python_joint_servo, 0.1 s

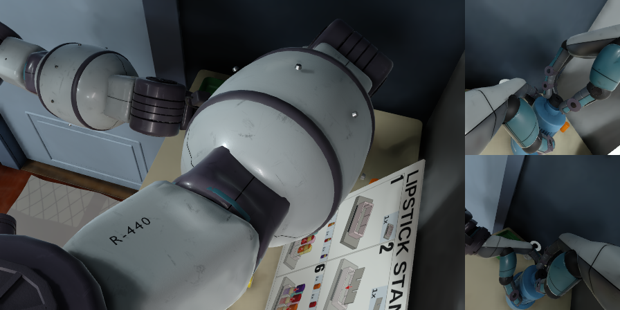R joints 100 32 -105 84 110 -40 -34, 749 -4 168, 0 0 -100, 27 96 0, 20, tips 22 37 154, 34 77 155, 9 78 154. L joints 28 13 -37 102 -29 -60 121, 745 -1 93, 68 -51 -53, -60 -80 -1, 73, tips 22 -12 153, 34 -105 155, 9 -105 154. Torso joints 539. Base. Camera 565 -497 785, 8 57 -82, 99 -13 0
right.servo_j([1.754, 0.554, -1.836, 1.461, 1.918, -0.694, -0.598])
right.gripper.move(0.020)
right.move_thumb(0.022, 0.037, 0.154)
right.move_index(0.034, 0.077, 0.155)
right.move_middle(0.009, 0.078, 0.154)
left.servo_j([0.496, 0.223, -0.648, 1.784, -0.498, -1.046, 2.120])
left.gripper.move(0.073)
left.move_thumb(0.022, -0.012, 0.153)
left.move_index(0.034, -0.105, 0.155)
left.move_middle(0.009, -0.105, 0.154)
torso.move(0.539)
base.move(0.000, 0.000, 0.000)

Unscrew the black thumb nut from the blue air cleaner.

right.servo_j([1.678, 0.501, -1.722, 1.314, 2.079, -0.930, -1.033])
right.gripper.move(0.005)
right.move_thumb(0.023, 0.051, 0.150)
right.move_index(0.033, 0.071, 0.152)
right.move_middle(0.009, 0.073, 0.152)
left.servo_j([0.492, 0.223, -0.649, 1.777, -0.500, -1.040, 2.125])
left.gripper.move(0.058)
left.move_thumb(0.021, -0.033, 0.151)
left.move_index(0.033, -0.095, 0.154)
left.move_middle(0.009, -0.093, 0.152)
torso.move(0.540)
